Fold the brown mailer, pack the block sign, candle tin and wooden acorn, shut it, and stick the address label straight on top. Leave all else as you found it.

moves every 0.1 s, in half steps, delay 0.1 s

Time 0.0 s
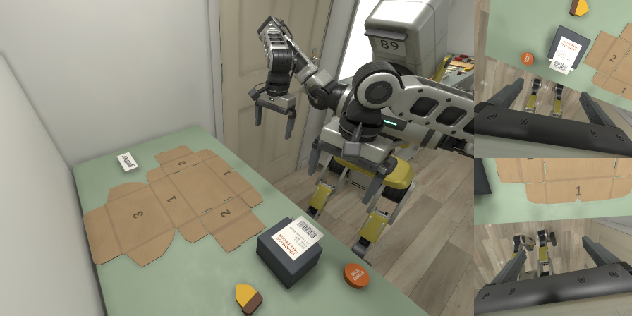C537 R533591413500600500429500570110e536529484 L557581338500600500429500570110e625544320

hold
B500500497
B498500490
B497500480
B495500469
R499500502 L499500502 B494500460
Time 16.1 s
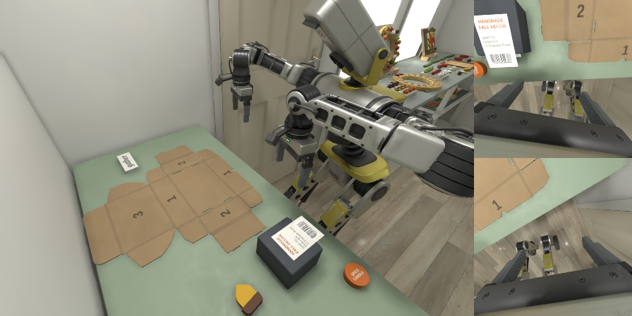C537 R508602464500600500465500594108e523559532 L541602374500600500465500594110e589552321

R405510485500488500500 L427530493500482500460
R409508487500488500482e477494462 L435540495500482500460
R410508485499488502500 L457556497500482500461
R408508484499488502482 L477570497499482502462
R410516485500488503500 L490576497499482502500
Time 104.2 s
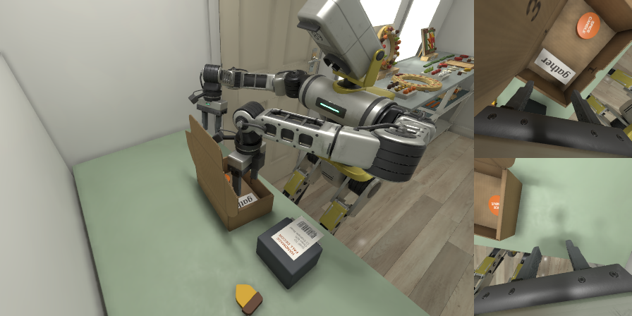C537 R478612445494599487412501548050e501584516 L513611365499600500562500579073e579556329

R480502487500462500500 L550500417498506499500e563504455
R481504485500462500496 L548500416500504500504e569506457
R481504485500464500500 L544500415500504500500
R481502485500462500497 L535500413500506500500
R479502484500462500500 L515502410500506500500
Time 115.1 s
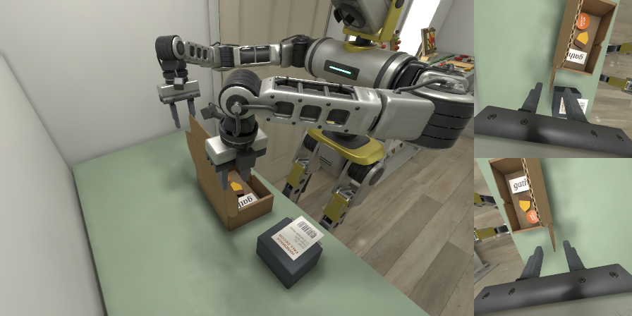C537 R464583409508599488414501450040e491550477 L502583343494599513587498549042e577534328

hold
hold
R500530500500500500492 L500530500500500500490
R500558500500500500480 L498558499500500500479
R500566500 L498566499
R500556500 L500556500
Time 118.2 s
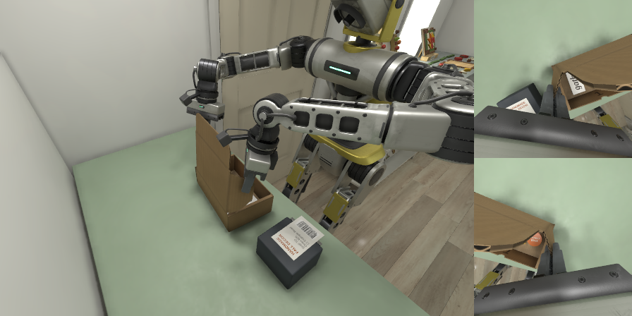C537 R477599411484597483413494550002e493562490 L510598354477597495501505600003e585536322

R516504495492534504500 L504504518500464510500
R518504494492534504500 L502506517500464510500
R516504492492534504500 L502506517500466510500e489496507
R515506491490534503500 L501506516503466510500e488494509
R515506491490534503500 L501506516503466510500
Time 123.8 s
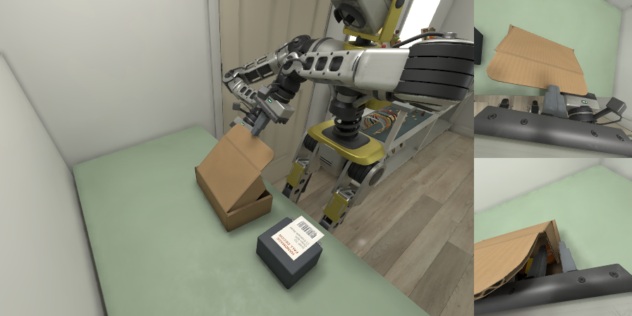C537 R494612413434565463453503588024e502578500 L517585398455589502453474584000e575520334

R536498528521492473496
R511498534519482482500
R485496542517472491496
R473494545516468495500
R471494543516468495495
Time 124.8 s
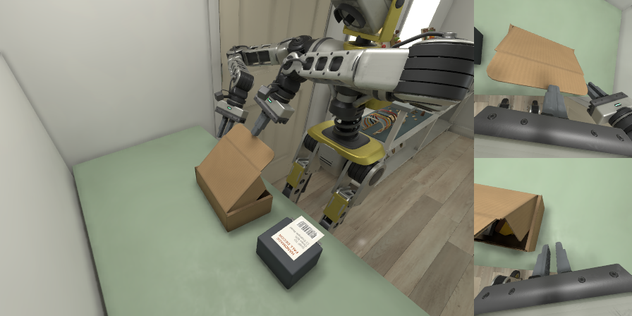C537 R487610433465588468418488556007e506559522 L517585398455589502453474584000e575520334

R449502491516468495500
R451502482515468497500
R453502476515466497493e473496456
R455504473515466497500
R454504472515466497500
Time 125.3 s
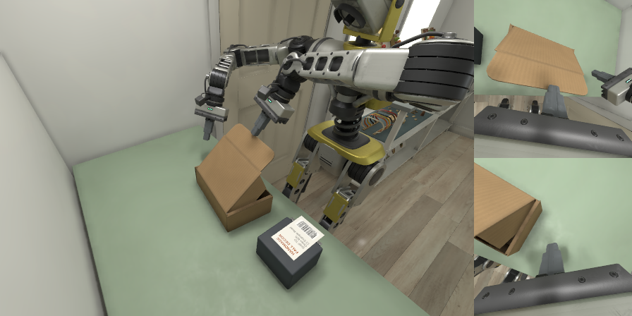C537 R473611429479594472404486525000e500558513 L517585398455590502453474584000e575520334

R455504470515468497500
R455502470515468497500
R459504468517466498500
R461506465517466498500
R467510461515468497500
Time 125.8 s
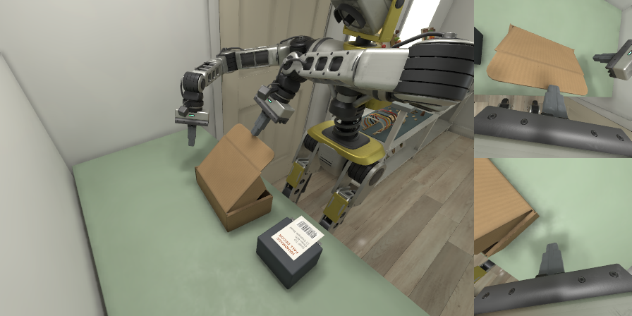C537 R462611421489598481401488495000e494559499 L517585398455590502453474584000e575520334

R476512456515468497500
R488512453515468497500
R500514452515468497500
R510516452514468498500
R517516452513472500500
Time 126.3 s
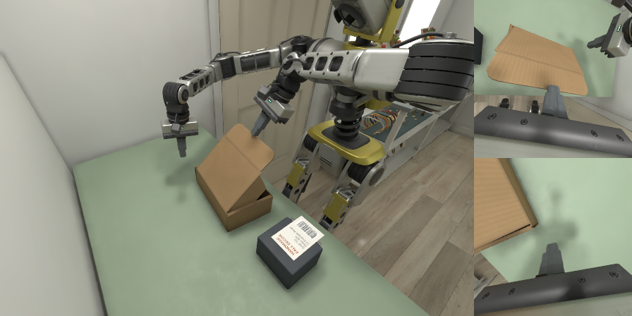C537 R458615407498600495408496461000e492559472 L517585398455590502453474584000e575520334

R522518456508484499500
R523518457
R526518457
R526518457
R526518457
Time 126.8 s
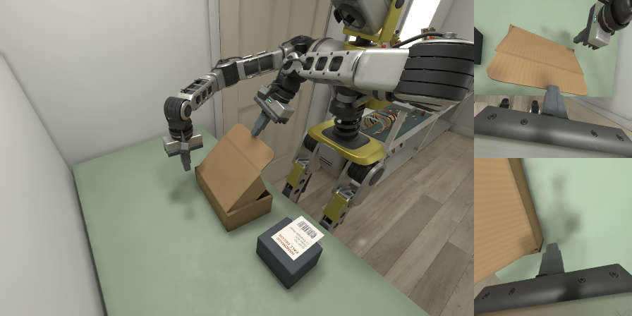C537 R464620395499600500413499451000e495561459 L517585398455590502453474584000e575520334

R526518457e513502464
R527518455
R526516457
R525516458
R521514463
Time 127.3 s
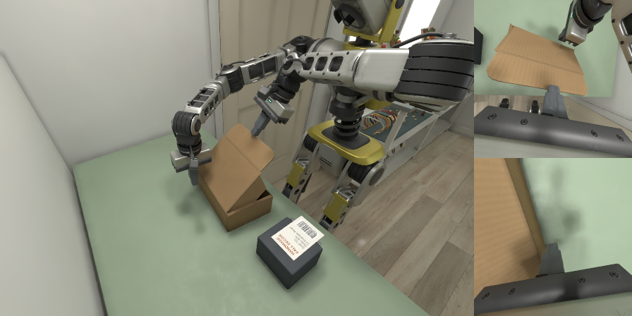C537 R471625383499600500413499451000e500562448 L517585398455590502453474584000e575520334

R514510475
R506504489
hold
hold
R505516504499500502500
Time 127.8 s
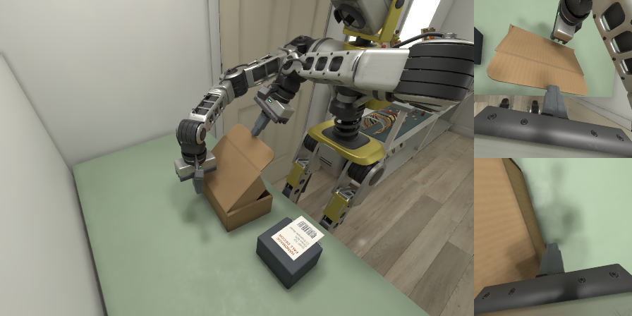C537 R474626379499600500413499451000e502563445 L517585398455590502453474584000e575520334

R511530506496500505500
R509524505496500505500
R505510504498500503500 L500504500
L505516504498500503500
R500502500 L512528507495498506500
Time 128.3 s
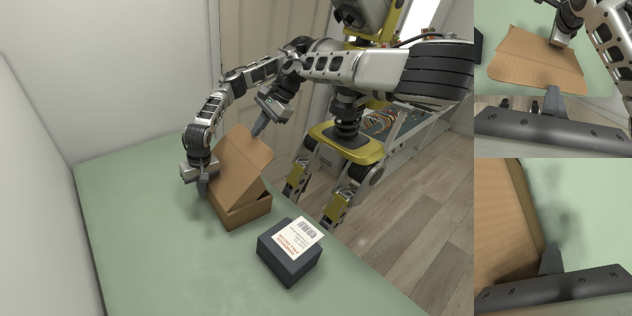C537 R476631380496600497413495451000e501566449 L517585398455589502453474584000e575521335

L512534507494498511500
L511538506492496514500
L506540502491494518500e476510522
L498544499488492521500
R506502499500500503500 L492548494486492525500
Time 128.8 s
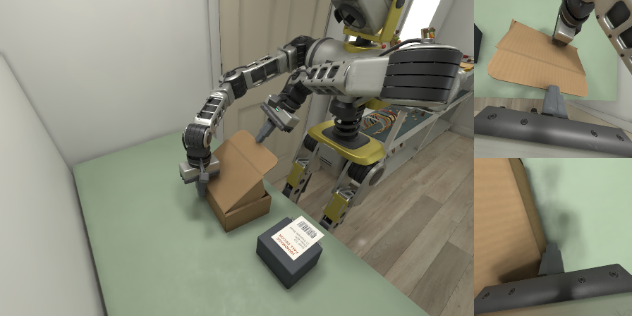C537 R475631380495600497413495452000e501565448 L521594400444583494453474585000e569523339

R506502499499498504500 L485552491486492525500
R507502498498498503500 L477554487486490525500
R506502499496500505500 L477552487488492526500e466548537
R504504498495500509500 L471546488489494524500
R500504497493500512500 L467540487488494521500e481554518
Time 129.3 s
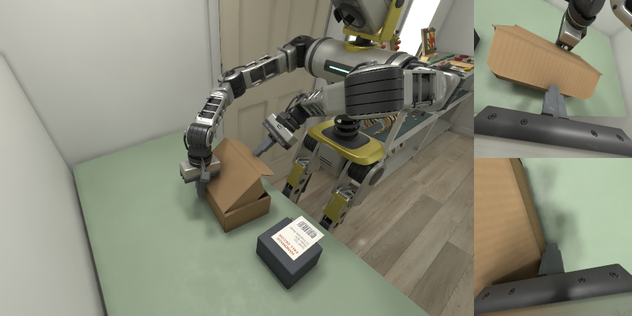C537 R475631379490599495413489452000e500566451 L518608398428567481453474585000e560535348

R500504497493500512500 L468530485491496515500e493558502
R498504499493498512500 L473520486495498509500e502550491
R498502499493498515500 L477512490498498506500e507538488
R497502498492500517500 L485510493e506524489
R497504498491500515500e492496519 L492510497
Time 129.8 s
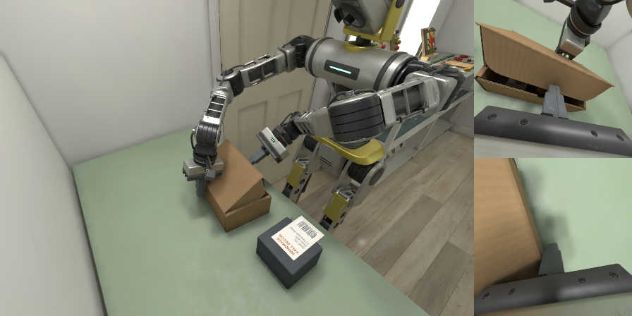C537 R474630379479597488415476453000e498566455 L512614396423558475453474584000e560547347

R495504496491500515500 L501510498
R495512496493500512500 L506510502502502497500
R495522496 L509506505505502491500
R494526498 L514494508507504485500
R496528499 L521484509508506481500
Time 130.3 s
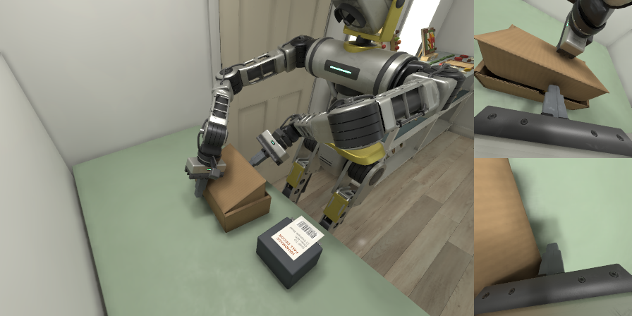C537 R472631377471594483418466454000e498566457 L514616396425562477453475584000e561547345

R496528499 L521486496494510485500
R496528499 L519494479475514493500
R496528499 L517498472465516496500e493472512
R496526499 L515498471465516496500e493470512
R496522499 L515498471465514496500e493476512
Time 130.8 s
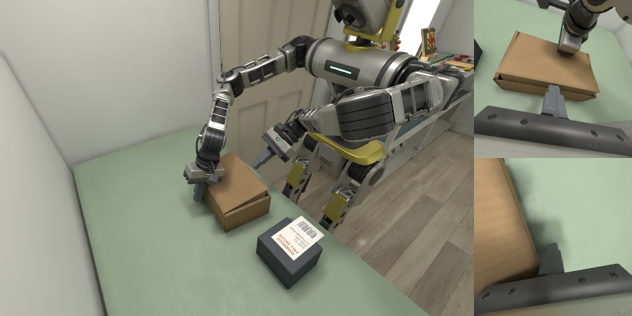C537 R471635377471594484417467454000e499568455 L519614393428565474461494592000e561540345

R497522500 L515498468465514496500e493478515
R497518500 L515498468465514496500e493478515
R499508502502498501500 L515498471467514497500e493484515
R496472502505498494500 L515498471466516499500e491484521
R497432508507500488500 L518498471465516496500
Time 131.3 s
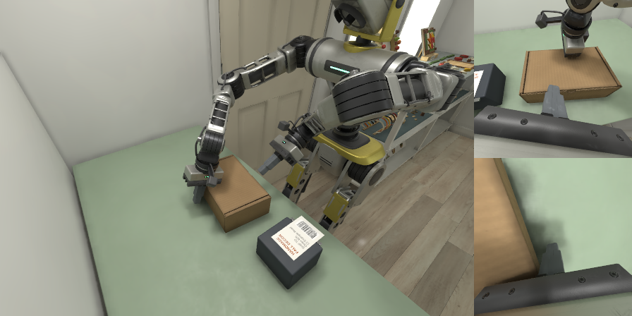C537 R471636377473595485417469454000e499567454 L523613384426557464475526593000e559534350

R505414526508500483500 L519498472465514496500
R516424551510500480510 L521500473466514499500
R521434564512500481500 L520500475466514499500
R527440569512498481508 L520500475465514496500
R530442572512500479500 L521500473465514496500e495510506
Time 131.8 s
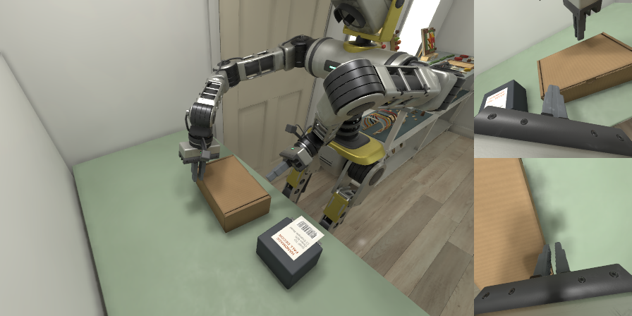C537 R474615388488599494413487452018e494558464 L529613377421546458489556582000e556533355

R527446569510500480500 L520500475467516497510e513544467
R515468542507500488500 L522502474467514497507e530568429
R507490513e498494509 L524504473467514497507e543576422
Re498496499 L524504476464514497500e552576427
L526502477464514497503e560570430
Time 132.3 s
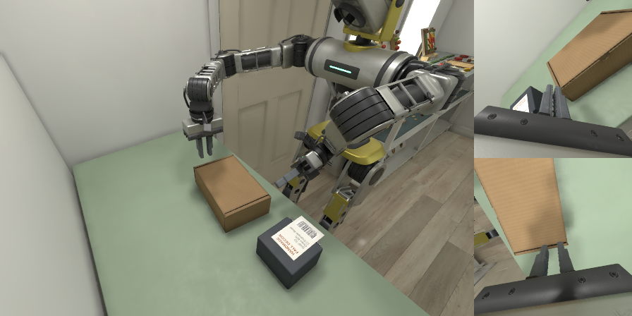C537 R479606400500600500413499451018e492555471 L535613369417534457502580560007e565549339

L526500477464516497500e568560436
R500502500 L524502476464516497503e574552441
L523504477467516497500e579546447
L524504478467516497503e583538453
L524502478464516497500e583530458
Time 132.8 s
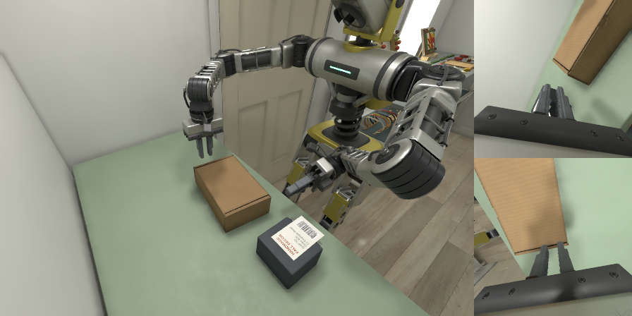C537 R479606400500600500413500451018e492554471 L542614363412523459511595530016e586563324

L526500477466514499505e584522464
L537502475480510500500e593514466
L549504473493504499505e603508469
L556506470e608504475
L556506470502500501505e606496481
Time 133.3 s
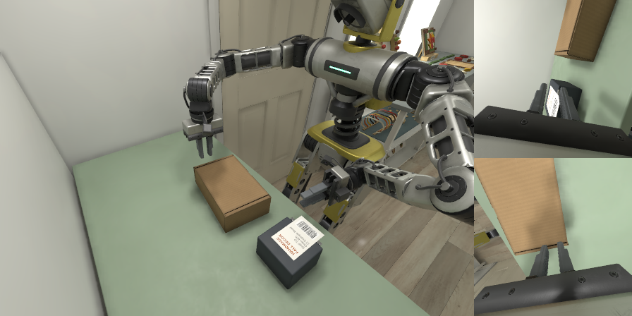C537 R479606400500600500413500451018e492554471 L551614357409517463514599509025e607567316

L555506472e600490489
L550504475e589486496
L531504483e558490500
L512502491e529496502
L502500497
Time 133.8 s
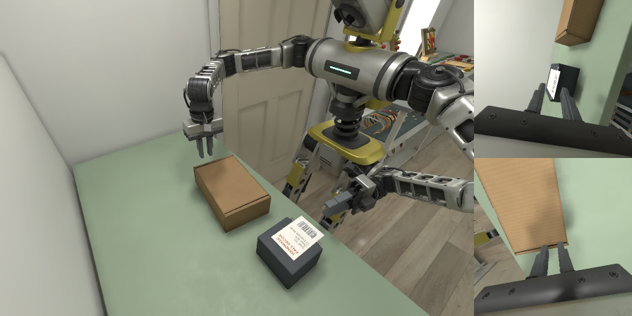C537 R479606400500600500413500451018e492554471 L564616350408517463514599510030e632564314

hold
hold
L468520483493498509497e489524504
L439536465486498517500e480546512
L438530462489498514493e490538513
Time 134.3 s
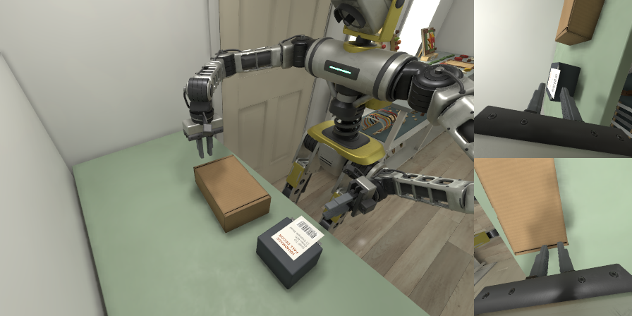C537 R479606400500600500413500451018e492555471 L560619347408511462509599506027e630569315

L452512467493500509500e502518507
L475502480e505506504
L492500494
hold
L500500500500498500480
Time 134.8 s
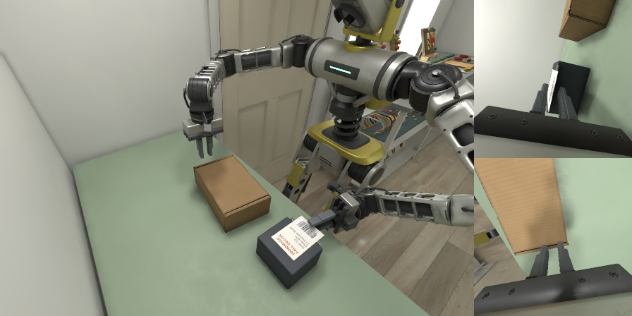C537 R479606400500600500413500451018e492554471 L551621341408503462503600502020e631572316

hold
L500502500
L503498502
L508492506e517498501
L514482511e530496501
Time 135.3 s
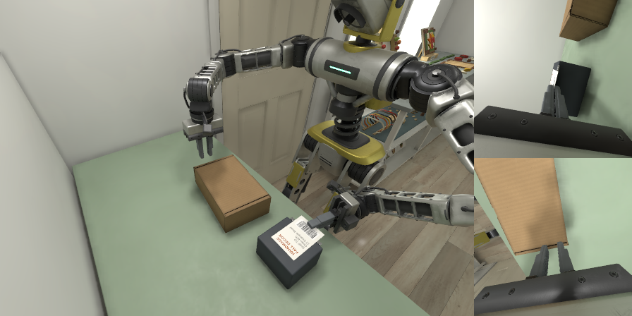C537 R479607400500600500413500451018e492554471 L551620341408503461502600501000e632572316

L517470514
L520450526
L520438543
L489454557
L452476564
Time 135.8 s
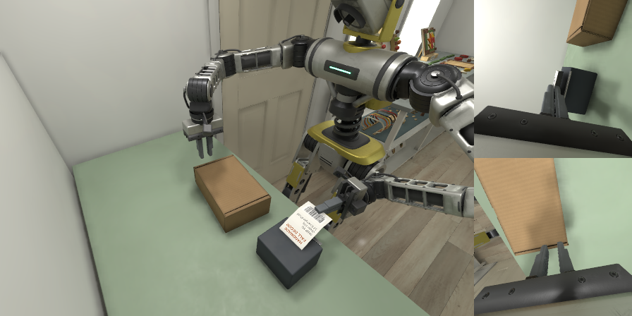C537 R479606400500600500413500451018e492554471 L556609349408503461503600502000e635572317

L431490566500502500500e410556518
L425498563e405552525
L422500561501506498500e412540528
L424504562502510497500e421530530
L425504561502510497500e427526532
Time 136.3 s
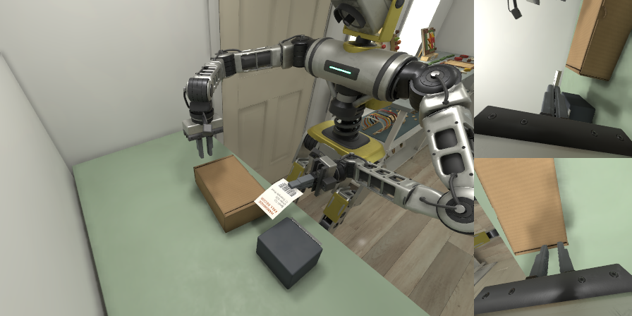C537 R479606400500600500413500451018e492554471 L536607367407504464504600502000e611585324

L425504561502510497500e429522536
L422502561502510497500e430516537
L423502559502510497500e434512540
L429504559501508498500e440510542
L437504552501506498500
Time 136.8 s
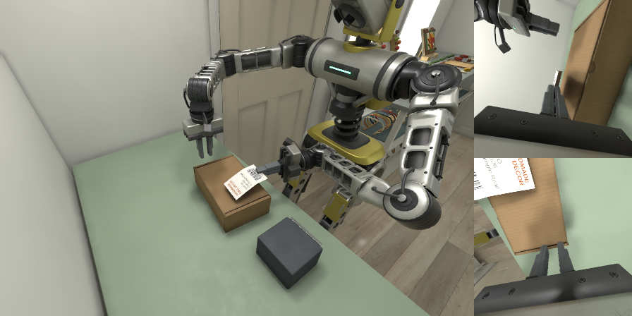C537 R479606400500600500413500451018e492554471 L515608384404507472507600504000e592589335

L459500534501504498500
L483500515
L495500504500502500500
hold
hold
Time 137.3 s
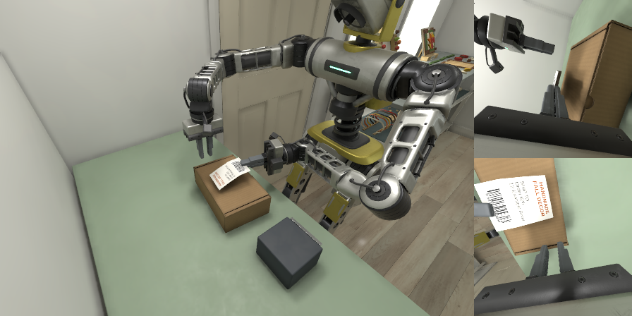C537 R479606400500600500413500451018e492554471 L507608390404508475507600504000e588590339

hold
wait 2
R523502470 L500516500
R545506439 L501530498
R554510428 L503532500502500494500
R550516433500502500500 L503528502506500489500
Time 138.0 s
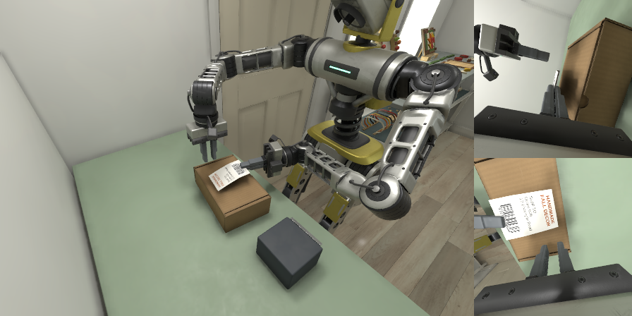C537 R485607391500600500413500451018e494556461 L508613390404509475508600504000e589592339

R537540450 L503526502507500488500
R521560470 L503522500506500489500
R510556487 L502514501503500492500
R502540497
R500526500
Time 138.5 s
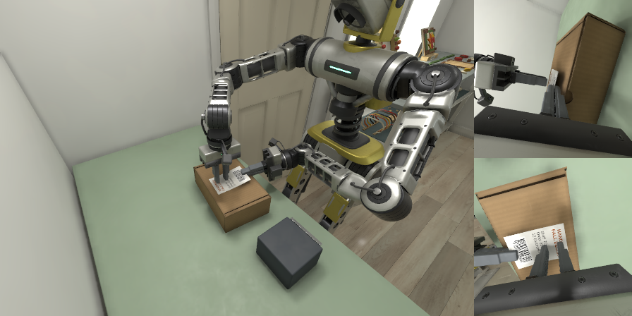C537 R492619382500600500412500452018e498562453 L508618390405518475517598509000e590593340

R500516500 L500500500500502500513
L500492500e494492495
L505492504
L520492510
L536492518
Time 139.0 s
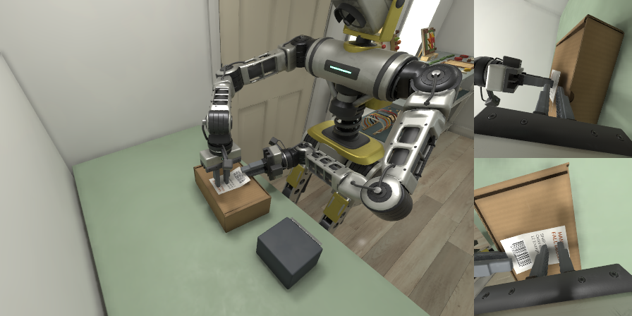C537 R492621382500600500412500452019e498562453 L509616391405518476517598509013e589592339

L543488523501498498500
R500506500 L541482522502498497500
R503492502 L540478521502500497500e501504506
R512478507 L540478521501500496500
R543478523e488488526 L538476522501500496500
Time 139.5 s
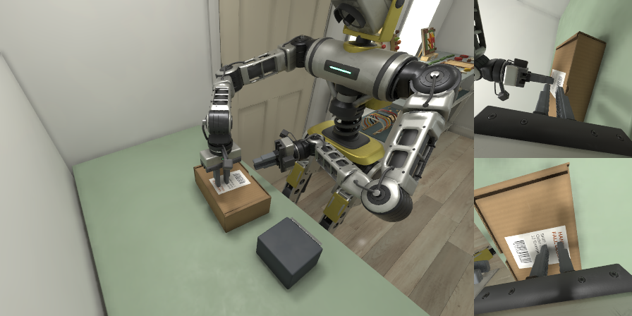C537 R493620382500600500412500452018e497562454 L521612397405521476519598510013e591595341

R570494540 L537478521502500497517
R557510531 L523486513
R526520515
R508522506
R502514501
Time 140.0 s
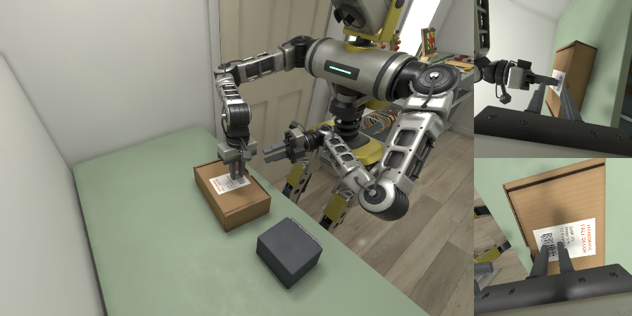C537 R505621388499600500412499452018e496563460 L527608400406523476521597511030e591596343

R500488500
R500464500500500500506
R495438506
R491426518500500500510
R479434540
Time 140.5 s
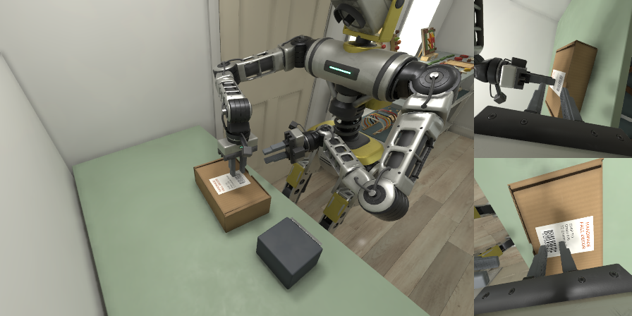C537 R504612390499600500412499452030e494558462 L527608400406523476521597511030e591596343

R466452563501500498505
R461466573
R459474575500500500505e491482577
R458476576e495480578
R458476576501500498505
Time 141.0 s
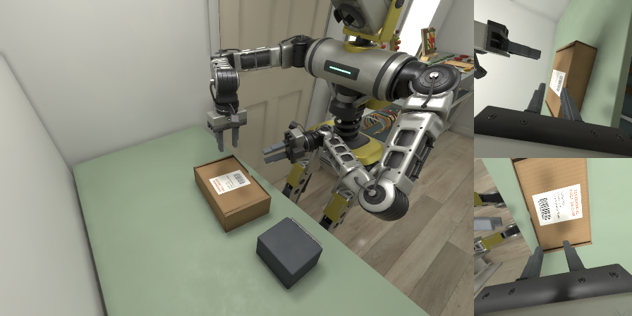C537 R494600408500600499412499452039e491553482 L527608400406523476521597511030e591596343

R460476578
R458476576502500501506
R461476573
R466478567
R477486543
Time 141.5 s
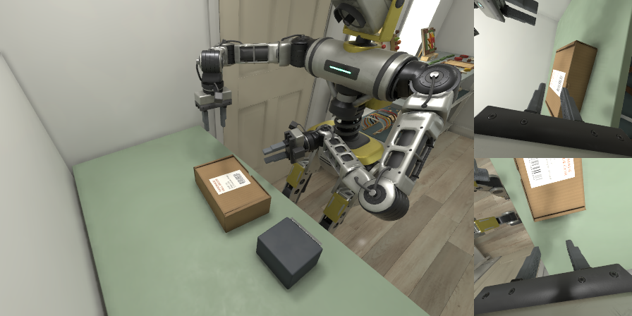C537 R483593428500600500412500452050e494550500 L527608401406523476521597511030e591596342

R489494517
hold
R499500502
hold
hold
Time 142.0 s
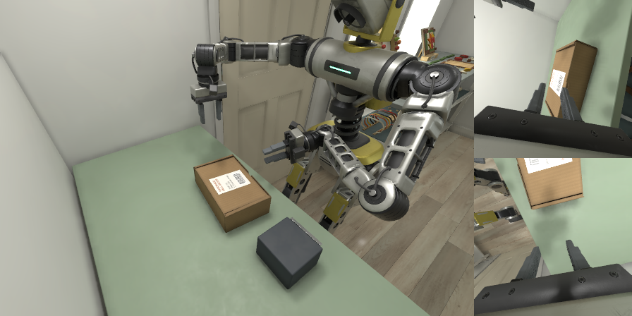C537 R481592433500600500412500452050e494550502 L527608400406523476521597511030e591596343

hold
hold
hold
hold
hold
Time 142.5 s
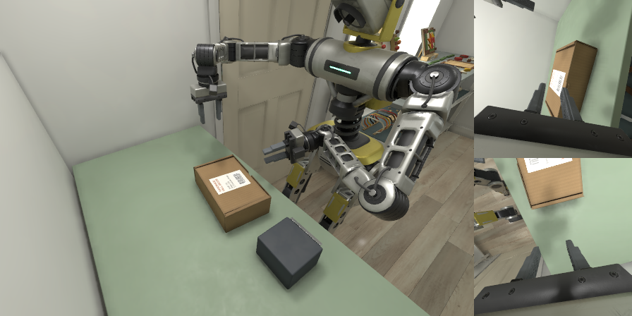C537 R481592433500600500412500452050e494550502 L527608401406523476521597511030e591596343

hold
hold
hold
hold
hold
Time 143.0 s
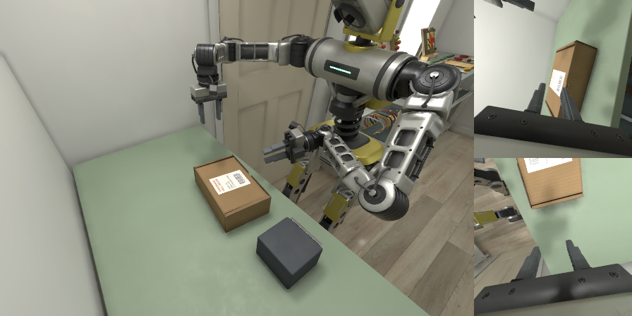C537 R481592433500600500412500452050e494550502 L527608401406523476521597511030e591596343

done
